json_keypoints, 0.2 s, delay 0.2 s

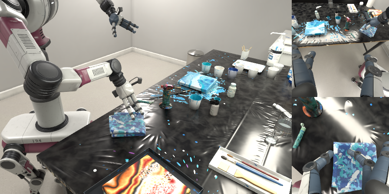R 543 -270 824, 48 -10 -87, 4 -99 13, 35, tips 0 -27 145, 23 103 129, 0 26 146, -23 102 129. L 511 242 1059, 45 -65 -61, -82 -57 0, 126, tips 0 76 145, 23 -103 129, 0 -74 147, -23 -103 129. Camera 471 -1117 1396, 12 85 -51, 99 -12 3
{"right": {"points": [485.6, -258.3, 929.3, 541.6, -242.7, 820.8, 543.9, -297.1, 828.1], "thumb": [0.0, -27.1, 145.0], "index": [23.0, 102.6, 129.1], "middle": [0.0, 25.5, 146.4], "ring": [-23.0, 102.4, 129.3]}, "left": {"points": [456.2, 319.8, 1132.8, 450.8, 200.4, 1059.0, 570.6, 284.0, 1059.6], "thumb": [0.0, 75.5, 145.0], "index": [23.0, -102.9, 128.9], "middle": [0.0, -74.1, 146.5], "ring": [-23.0, -102.9, 128.9]}}

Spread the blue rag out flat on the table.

{"right": {"points": [423.8, -256.2, 952.6, 481.2, -230.6, 846.8, 483.9, -285.0, 849.1], "thumb": [0.0, -27.4, 145.1], "index": [23.0, 102.2, 128.7], "middle": [0.0, 26.0, 146.4], "ring": [-23.0, 102.7, 129.0]}, "left": {"points": [455.9, 319.6, 1133.1, 450.6, 200.2, 1059.3, 570.4, 283.9, 1059.9], "thumb": [0.0, 75.8, 144.9], "index": [23.0, -102.1, 128.8], "ring": [-23.0, -102.1, 128.8]}}
